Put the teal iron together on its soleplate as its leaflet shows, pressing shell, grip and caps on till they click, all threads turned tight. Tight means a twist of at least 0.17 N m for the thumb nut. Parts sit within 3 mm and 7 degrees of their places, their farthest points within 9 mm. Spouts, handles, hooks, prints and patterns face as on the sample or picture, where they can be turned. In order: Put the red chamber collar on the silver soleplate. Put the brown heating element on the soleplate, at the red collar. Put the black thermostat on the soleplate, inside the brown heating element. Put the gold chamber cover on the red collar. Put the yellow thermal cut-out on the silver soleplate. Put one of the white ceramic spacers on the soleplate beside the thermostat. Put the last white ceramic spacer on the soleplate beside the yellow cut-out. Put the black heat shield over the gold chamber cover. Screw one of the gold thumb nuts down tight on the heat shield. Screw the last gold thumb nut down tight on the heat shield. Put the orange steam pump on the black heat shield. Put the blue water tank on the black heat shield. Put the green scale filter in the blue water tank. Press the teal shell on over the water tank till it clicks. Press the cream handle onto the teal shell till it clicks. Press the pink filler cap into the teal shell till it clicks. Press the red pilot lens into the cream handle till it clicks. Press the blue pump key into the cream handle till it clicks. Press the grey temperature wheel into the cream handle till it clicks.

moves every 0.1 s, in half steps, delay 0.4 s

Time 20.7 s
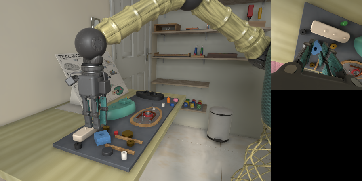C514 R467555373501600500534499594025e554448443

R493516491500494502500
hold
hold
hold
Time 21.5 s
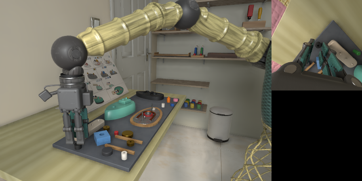C514 R457561363500600500502500600025e548468433

R500522502
R500518500
R500512500
hold
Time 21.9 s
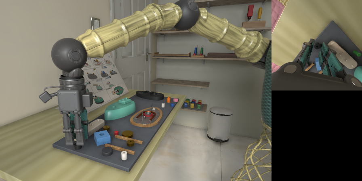C514 R457562364500600500502500600025e548469433

hold
R500498500500500500485
hold
hold
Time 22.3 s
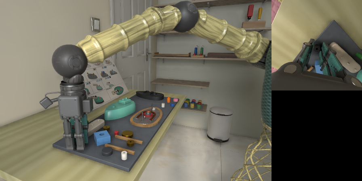C514 R456566364500600500502500600025e547470433

hold
hold
R500500500500500500494
hold
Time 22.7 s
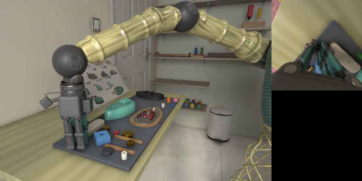C514 R456566364500600500502500600016e547471433

hold
R500488500
R502472502500498500500
R509448509500494500500
R522434518500488500500
R542436538500474500500e516422560
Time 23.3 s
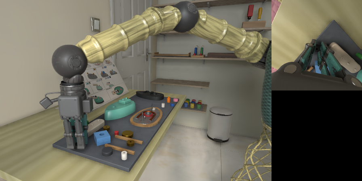C514 R456566364500600500502500600016e547471433

R561454556500462500500e518416584
R572474567500456498500e519422592
R577488570500452498500e519434594
R577494570500452498500
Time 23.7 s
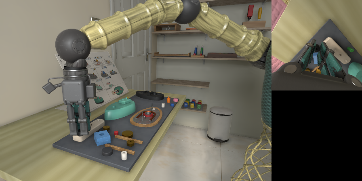C514 R460554367499600500495500600016e549462436

R577496572502452498500
R579496572502450498500
R579496570500450498500e523468595
R577496572500452498500e523476597
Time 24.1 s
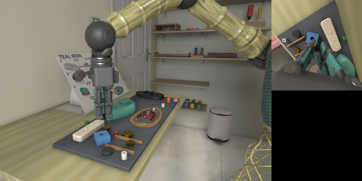C514 R476549381499600499461500592016e554444456

R577502574502452498500e523480591
R574518568502454498500
R567532559502458498500
R544546539500472498500
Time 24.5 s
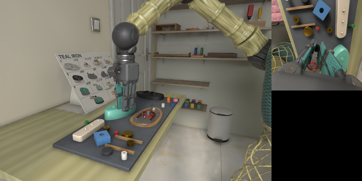C514 R493548397499600499430500572016e560434476

R520550520500486498500
R505538507
R502522500e490514499
hold
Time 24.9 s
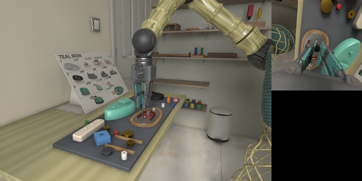C514 R508553410499600500411499546016e565431494

hold
hold
hold
R500500500
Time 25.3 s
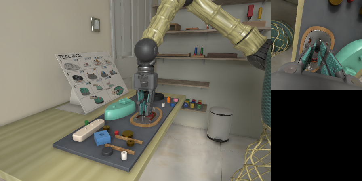C514 R510560412500600500409500542016e563434495

hold
R498502500
R498504500
R498508500
R500510500
R500510500
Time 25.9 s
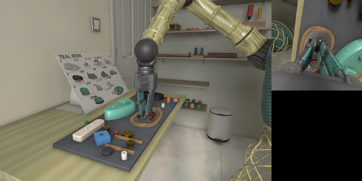C514 R510560412500600500409500542016e563434496

R500510498
R500510498
R502512500
R502510500
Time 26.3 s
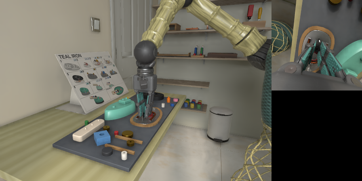C514 R509562412500600500409500542016e562435495

R500500500
hold
hold
hold
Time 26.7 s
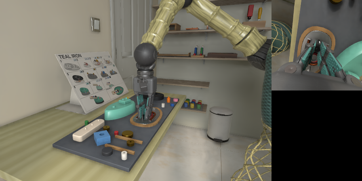C514 R509564412500600500409500542016e561436494

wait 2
R502502502
hold
R500504502
hold
R498504500
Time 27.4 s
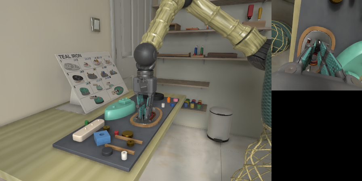C514 R509564412500600500409500542016e561436494

R498504498
R500504496
R502504496
R504504498
R504504500
R502504500
R500504500
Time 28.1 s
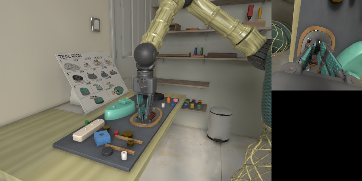C514 R509564412500600500409500542016e561436494

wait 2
R498504500
R496504500
R498502498
R500502496
R502504496
R504504498
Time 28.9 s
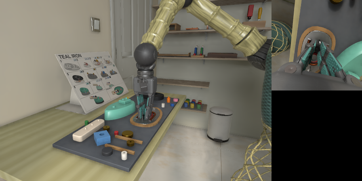C514 R509564412500600500409500542016e561436494

R504504502
R504504504
R500504504
hold
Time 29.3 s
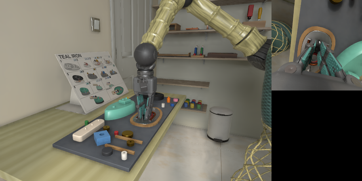C514 R509564412500600500409500543016e561435494

R498504500
R500504498
hold
hold
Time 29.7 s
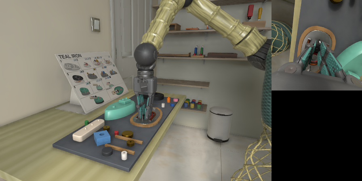C514 R509564412500600500409500542016e561435494

hold
R502504498
hold
R502504500
hold
R500504502
R498504502
R498504500
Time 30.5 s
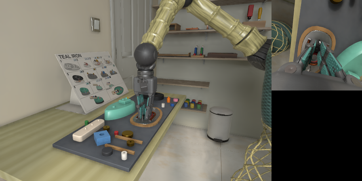C514 R509564412500600500409500542016e561435494

R498504498
hold
hold
R502504500
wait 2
R502504502
R502504504
R500504504
R496504502
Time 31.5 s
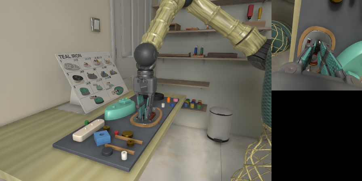C514 R509564412500600500409500542016e561435494

R496504500
R496504496
R501504494
R503504494
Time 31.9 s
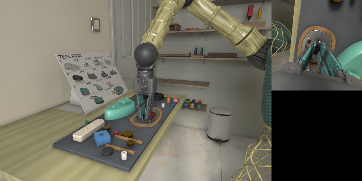C514 R509564412500600499409500542016e561435494

R504504498
R506504501
R504504502
R500504502
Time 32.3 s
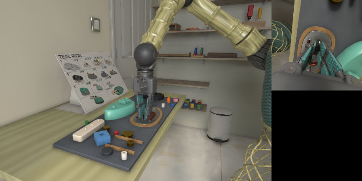C514 R509564412500600500410500543016e561435493

hold
hold
R496504500
hold
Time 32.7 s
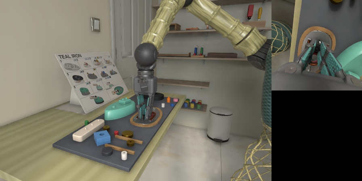C514 R509564412500600500409500542016e561435494

R498504498
R500504498
R502504498
R504504500
hold
R502504504e497506508
R500504504
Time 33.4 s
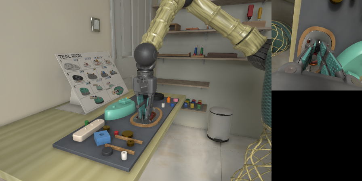C514 R509564412500600500409500542016e561435493

R498504504
R498504500
hold
hold
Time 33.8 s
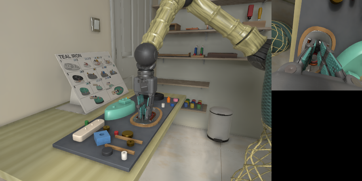C514 R509564412500600500409500542016e561435494

R500500500
hold
hold
hold
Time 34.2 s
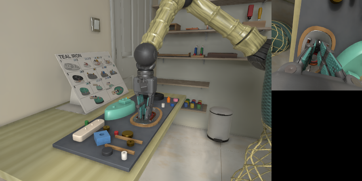C514 R509564412500600500409500542016e561436494

R500500500500500500510
R500500500500500500505
hold
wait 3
R500490500
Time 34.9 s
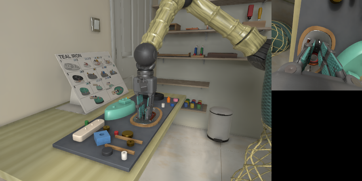C514 R509564412500600500409500542021e561436494

R500476496
R493460485504504498500
R485450468511510495523
R472462439517518490500e484502416
R462484416521526486500e468526378
R455504407524528484500e464544360
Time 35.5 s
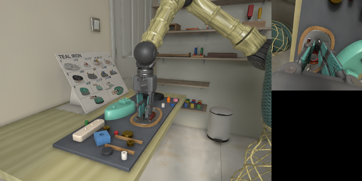C514 R509561412500600500409500542021e562434494

R459514408522526484500e465558364
R469522427517522488500e470560393
R479526450513516491500e477554423
R488522475
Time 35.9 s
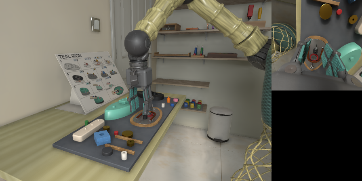C514 R503553400508599511416501554044e559435477

R497516490502502500500
R500508498
hold
hold
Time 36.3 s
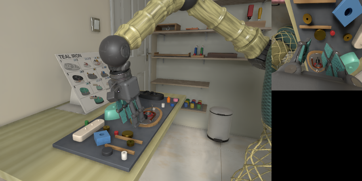C514 R496557385520596521425500567044e553447453

hold
R498508502
R496518504
R498522504
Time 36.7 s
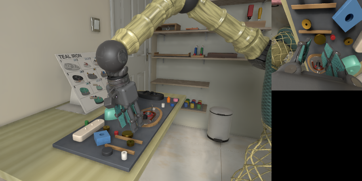C514 R495560383521595523427500568044e552449451

R500516502
hold
hold
R500500500500500500490
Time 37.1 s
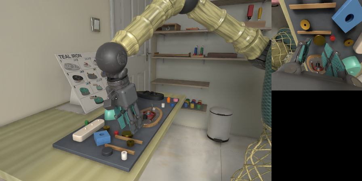C514 R495562383521595523427500568044e551451451

hold
hold
hold
hold
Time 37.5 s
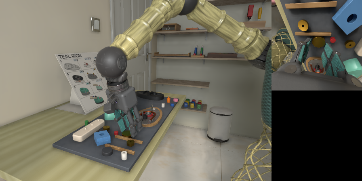C514 R495564384521595523427500568044e551451451

R500500500500500500495
hold
hold
R500488500
R500474500
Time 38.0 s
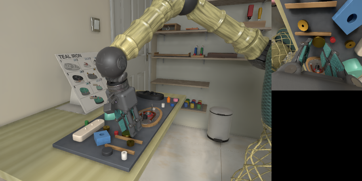C514 R495564384521595523427500568038e551452451

R505454507
R510440519500496500500e515464528
R522440542500490500500
R534454566500486498500
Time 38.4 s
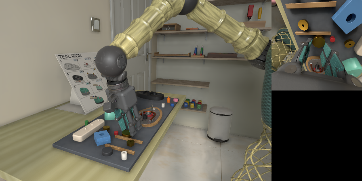C514 R495562384521595523427500568037e551451451

R540472580500482498500
R542488587500480498500e524458579
R543500589500480500500e522466581
R543506589502482500500e523472577
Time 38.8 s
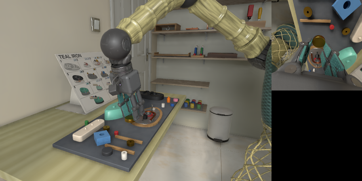C514 R498551390519595524423500564037e555443457

R542516583502482498500
R537528572500484498500
R525536551500488500500
R513538527
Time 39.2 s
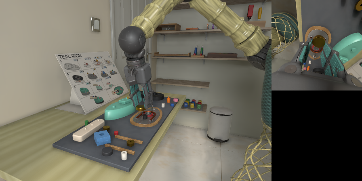C514 R508549409515595526415500552037e560433474

R505528509502498498500
R502516502
R500506502
R500502500
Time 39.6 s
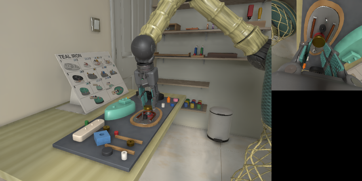C514 R515555423513595527410500543037e564430486

hold
hold
hold
hold
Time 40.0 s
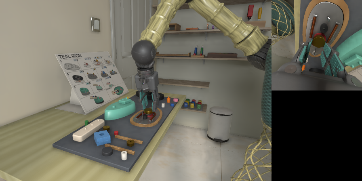C514 R515559424514595528410500543037e563431485

hold
R498502502
R498504502
R500508500
R500510498e496508504
R500510500
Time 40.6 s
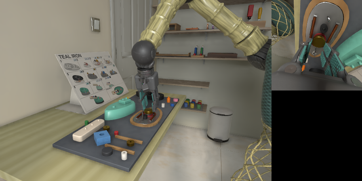C514 R515559424514595528410500543037e562432485

R500506500
R500500500
hold
hold
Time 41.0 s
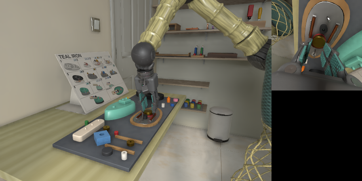C514 R515561424514595528410500543037e562433485

hold
hold
hold
R500500500500500500510
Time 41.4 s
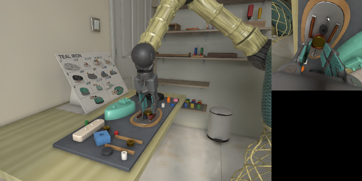C514 R515561424514595528410500543037e561433485

R500500500500500500505
hold
hold
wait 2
R502486500
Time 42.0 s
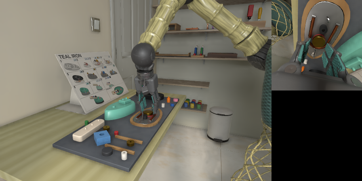C514 R515561424514595528410500543047e561433485

R500472502498500502483
R492452515
R483444534496500502500
R466458563489500505500e524492579
R455482586485500507500e520510600
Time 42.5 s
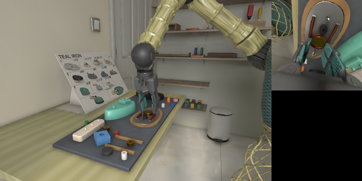C514 R515561424514595528410500543043e562433486

R450502598485500507500e516520602
R450510596485500507500e515526596
R451514594485500507500e515530592
R450514596485500509500e517534588
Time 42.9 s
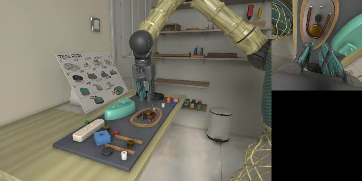C514 R512550429512596525409500542026e567429496

R451518594487500509500e518538586
R453522590487500507500
R461526572489500507500
R473528552493500505500
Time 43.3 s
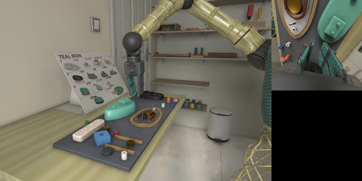C514 R499552453507599512410501543026e570435518

R485522527496500504500
R495514510
R500506500
R502502498
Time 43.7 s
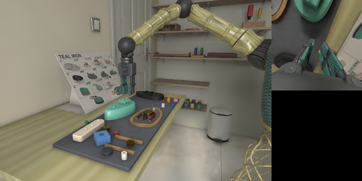C514 R490556470502600503410501543026e574443535

hold
hold
hold
hold
